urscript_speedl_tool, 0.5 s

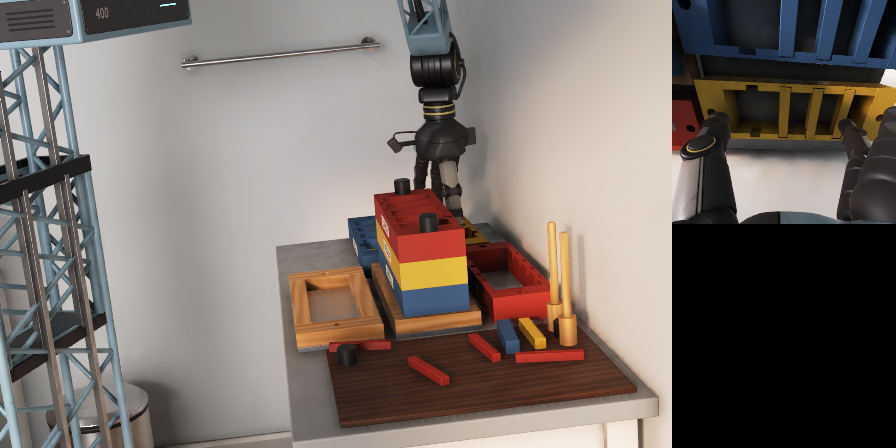R 169 457 1917, 0 100 3, -10 -3 99, 152, tips 0 -89 178, 30 125 157, 0 88 179, -30 125 157. Base. Camera 537, -2 24 97, 100 9 0

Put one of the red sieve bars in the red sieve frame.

speedl(in_tool([0.000, 0.000, -0.040, 0.00, 0.00, 0.00]), a=5)
rq_move(14)
set_thumb([0.000, 0.017, -0.002])
set_index([0.000, 0.000, 0.000])
set_middle([0.000, -0.020, 0.001])
set_ring([0.000, 0.000, 0.000])
set_base([0.000, 0.000, 0.000])
